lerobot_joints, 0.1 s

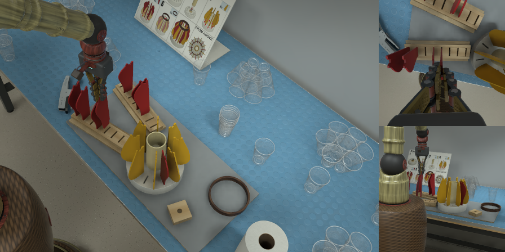R joints -28 2 31 99 0 48 -7, 478 238 1082, 0 0 -100, 57 -82 0, 3. Torso joints 291. Base. Camera 293 -598 2096, 32 49 -81, 90 -44 9
{"j1.pos": -27.9, "j2.pos": 2.4, "j3.pos": 31.1, "j4.pos": 98.7, "j5.pos": -0.2, "j6.pos": 47.7, "j7.pos": -6.5, "grip.pos": 2, "t1.pos": 291.4, "forward.pos": 0.0, "left.pos": 0.0, "turn_left.pos": 0.0}

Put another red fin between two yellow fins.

{"j1.pos": -25.6, "j2.pos": 0.1, "j3.pos": 27.6, "j4.pos": 97.5, "j5.pos": 0.1, "j6.pos": 54.9, "j7.pos": -23.2, "grip.pos": 0, "t1.pos": 291.5, "forward.pos": 0.0, "left.pos": 0.0, "turn_left.pos": 0.0}
